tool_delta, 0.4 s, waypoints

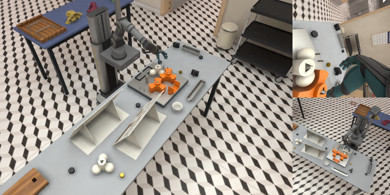R 142 1133 1399, 37 88 -30, 63 0 78, 66, tips 13 0 105, 20 78 105, 5 78 106. Base. Camera 1334, 0 75 66, 100 -1 0

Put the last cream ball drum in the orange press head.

R420515464499499497501t500500500i500500500m500500500
